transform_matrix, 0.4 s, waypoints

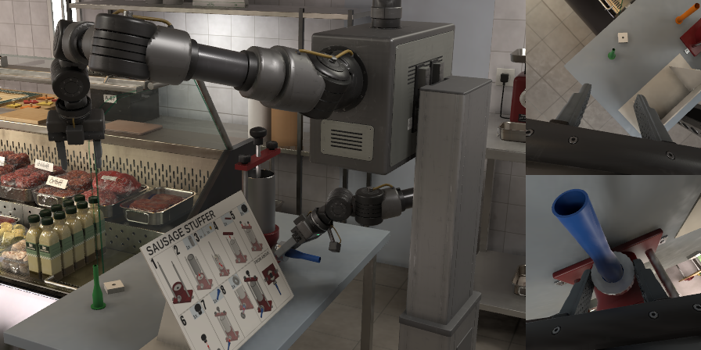R 371 -132 55, 67 21 -71, -9 98 20, 54. L 548 414 413, 24 -28 -93, -76 -65 0, 60. Base. Camera -588 1459 842, 52 -80 -29, -84 -54 0
right matrix: -0.734 -0.092 0.672 0.371 0.068 0.976 0.208 -0.132 -0.675 0.199 -0.710 0.055; gripper: 0.054
left matrix: 0.607 -0.757 0.242 0.548 -0.703 -0.653 -0.282 0.414 0.372 0.001 -0.928 0.413; gripper: 0.060
base: 0.000 0.000 0.000

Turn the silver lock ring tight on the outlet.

right matrix: -0.771 -0.063 0.634 0.371 0.425 0.690 0.585 -0.135 -0.475 0.721 -0.505 0.055; gripper: 0.048
left matrix: 0.601 -0.763 0.239 0.549 -0.708 -0.647 -0.284 0.415 0.372 0.002 -0.928 0.412
